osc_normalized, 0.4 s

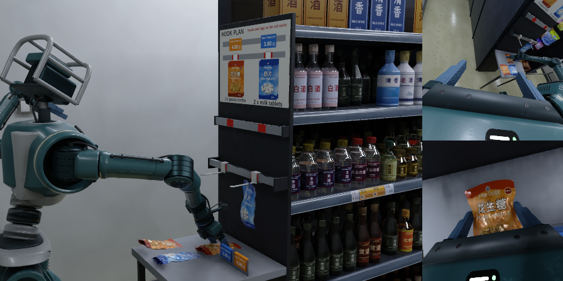R 603 -142 15, 51 2 -86, 5 -100 0, 89. L 184 466 484, 76 -43 -49, -32 -90 29, 110. Base. Camera -232 -1504 649, 50 85 -15, 86 -50 0

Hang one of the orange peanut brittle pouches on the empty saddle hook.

[-0.001, 0.002, -0.001, 0.001, -0.004, 0.002, -0.39, 0.000, 0.000, 0.000, 0.000, 0.000, 0.000, -1.00, 0.000, 0.000, 0.000]
